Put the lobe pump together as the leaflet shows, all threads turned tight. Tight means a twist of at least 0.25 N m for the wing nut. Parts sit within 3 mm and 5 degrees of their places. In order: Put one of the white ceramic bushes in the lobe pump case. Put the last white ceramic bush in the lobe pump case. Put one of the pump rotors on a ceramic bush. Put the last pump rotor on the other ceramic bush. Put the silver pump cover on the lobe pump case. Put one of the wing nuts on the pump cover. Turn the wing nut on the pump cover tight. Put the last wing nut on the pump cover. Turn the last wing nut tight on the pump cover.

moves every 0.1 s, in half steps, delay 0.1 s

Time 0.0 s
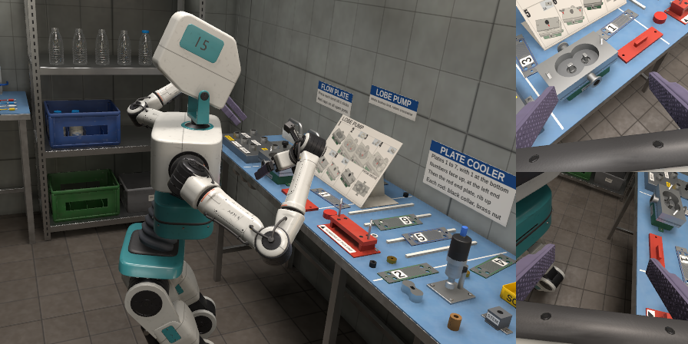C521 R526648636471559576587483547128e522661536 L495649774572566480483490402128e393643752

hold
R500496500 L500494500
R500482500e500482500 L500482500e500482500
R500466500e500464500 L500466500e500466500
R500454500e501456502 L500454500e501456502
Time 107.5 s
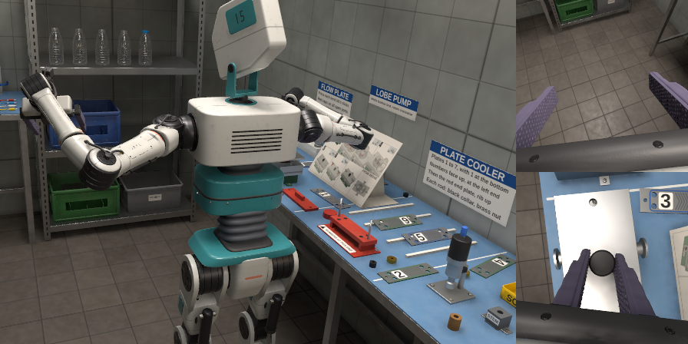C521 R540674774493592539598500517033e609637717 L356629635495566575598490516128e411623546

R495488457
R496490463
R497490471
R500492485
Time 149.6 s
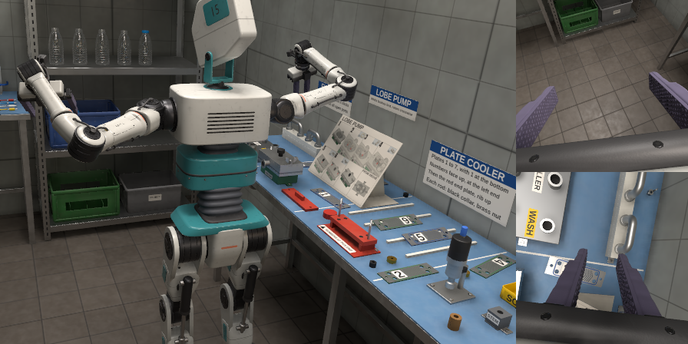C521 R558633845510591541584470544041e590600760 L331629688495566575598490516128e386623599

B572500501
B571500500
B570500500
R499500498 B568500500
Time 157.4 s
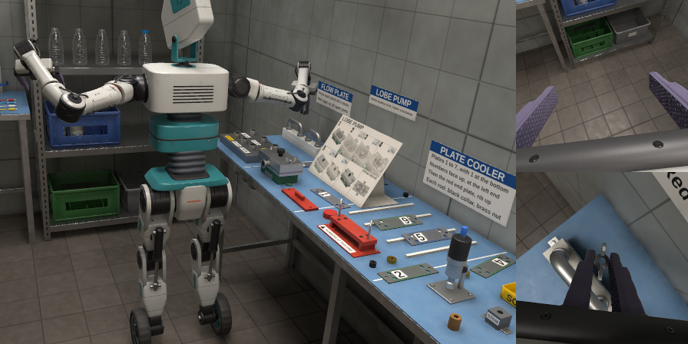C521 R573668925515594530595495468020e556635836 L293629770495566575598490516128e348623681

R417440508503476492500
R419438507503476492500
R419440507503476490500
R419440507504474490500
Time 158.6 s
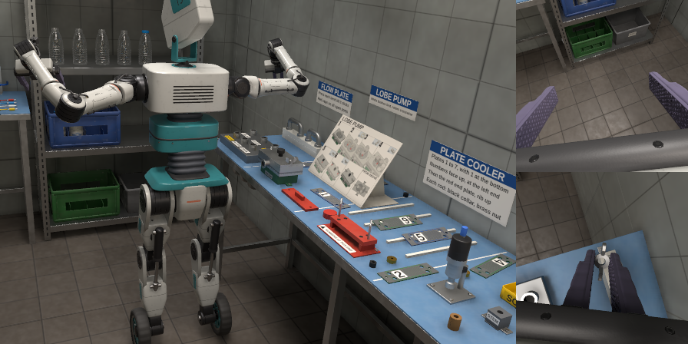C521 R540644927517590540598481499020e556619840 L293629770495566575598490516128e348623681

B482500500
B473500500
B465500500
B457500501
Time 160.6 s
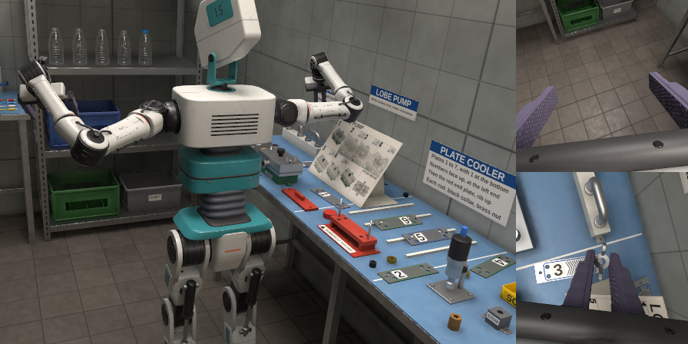C521 R585644830517590541598481501020e602619742 L339628671494566575598490517128e395623581

B489500500
hold
hold
hold
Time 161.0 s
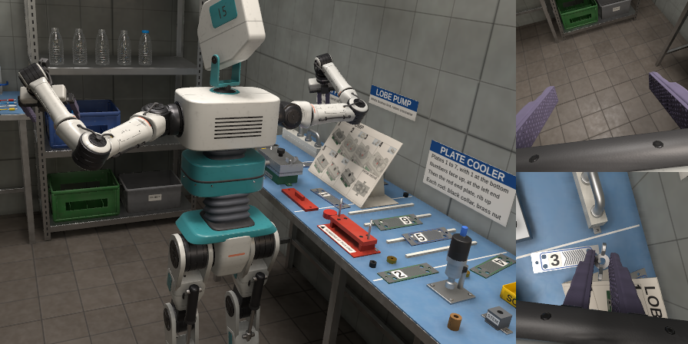C521 R587644826517590541598481501020e603619739 L341629668494566575598490517128e396623579

hold
hold
R461518483494490502500
R425536468491482504500
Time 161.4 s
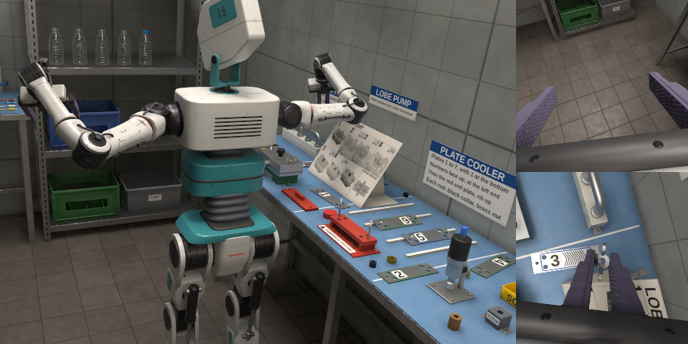C521 R586644826516590540598482502020e603619739 L341629668494566575598490517128e396623579

R411542460490478506500
R409540461490478508500
R409542461490478508500
R411542460490478508500
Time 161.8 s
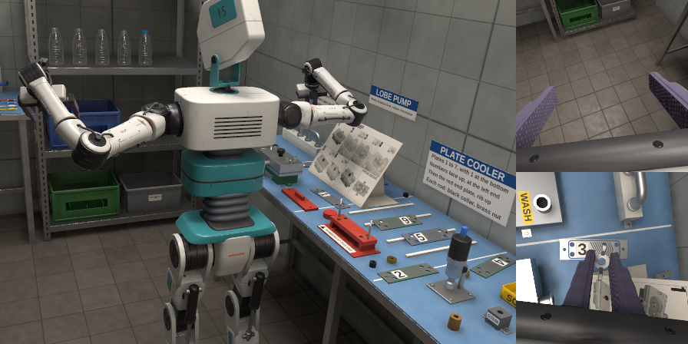C521 R566653817507593535597486519020e603621739 L341629668494566575598490517128e396623579

R411540460490476508500
R411540460490476508500
R412538462492478507500
R415538465493478509500
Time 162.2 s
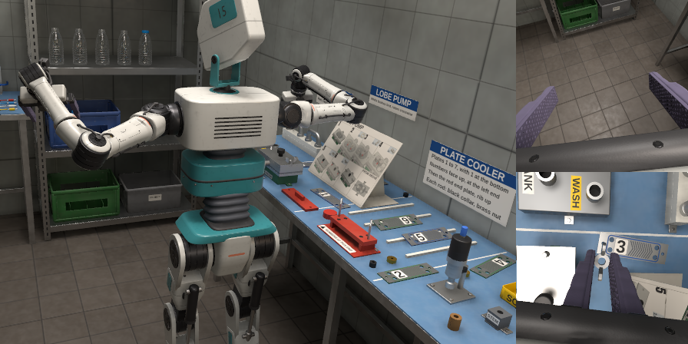C521 R549661810498595530594492534020e603618740 L341629668494566575598490517128e396623579

R425538468495480509500
R438536473497484508500
R457538483498488505500
R474540489498492505500e496502506
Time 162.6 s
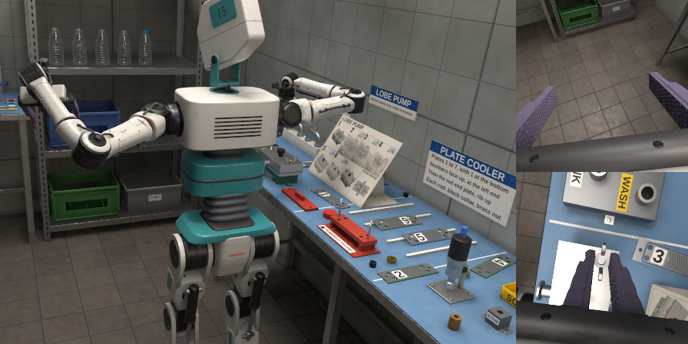C521 R532671802488596524588498548020e601608742 L341629668494566575598490517128e396623579

R487536494e501512502
R496528500e501512502
R500514500
hold
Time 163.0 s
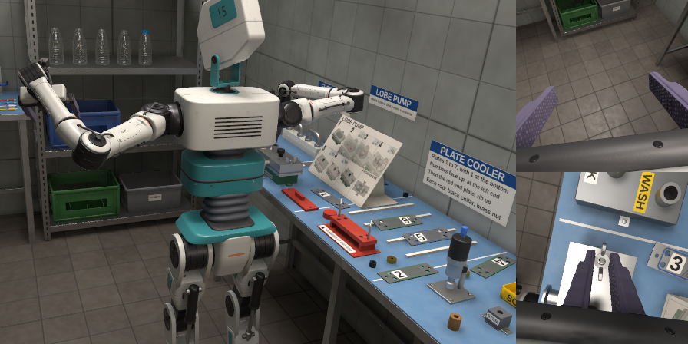C521 R530678801486596523586500550020e601610743 L341629668494566575598490517128e396623579

hold
R501500502
hold
hold
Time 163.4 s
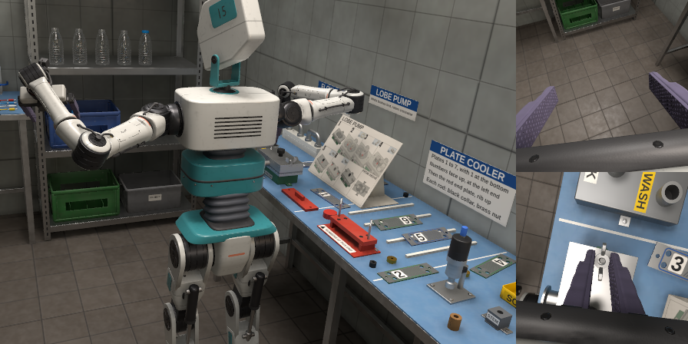C521 R530678801486596523586500550020e601611743 L341629668494566575598490517128e396623579

R502502499500504500500
R504506500500506500500
R503508501
R501506502
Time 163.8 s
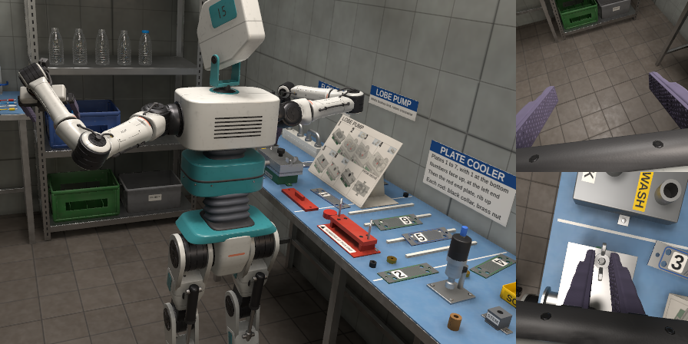C521 R530679801487596524588500548020e601611742 L341629668494566575598490517128e396623579

R500506500
R500506500
R500508500
R500508500
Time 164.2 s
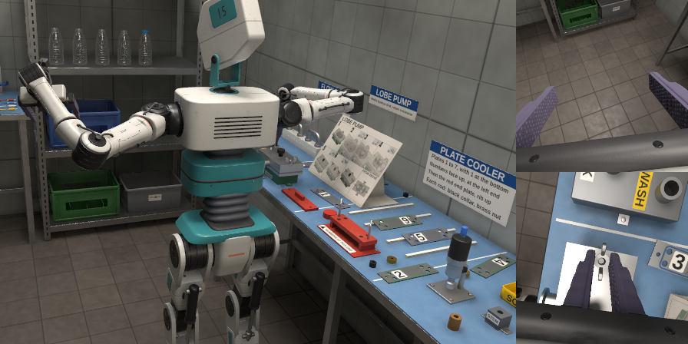C521 R530680801487596524588500548020e601611743 L341629668494566575598490517128e396623579

hold
R500502500
hold
hold
hold
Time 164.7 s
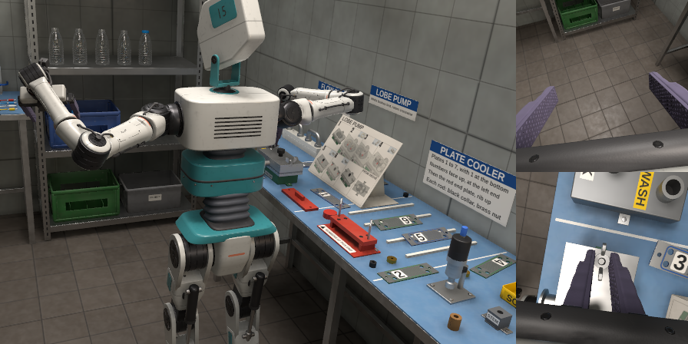C521 R530681801487596524588500548020e601611743 L341629668494566575598490517128e396623579

hold
hold
R499500503
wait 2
R499502503
R500506500
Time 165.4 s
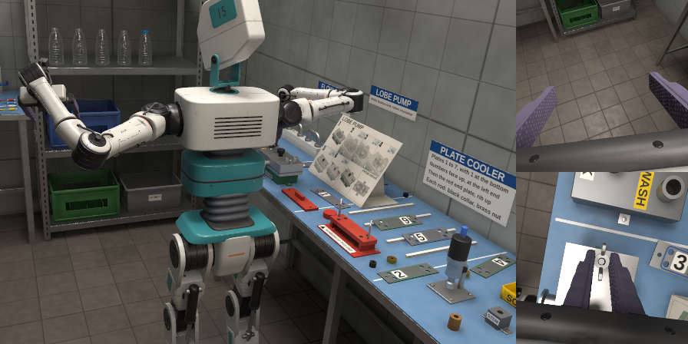C521 R530681801487596523588500548020e601610743 L341629668494566575598490517128e396623579

R501508502
R499506503500502500500
R499506503500512500500
R501506502501526502500
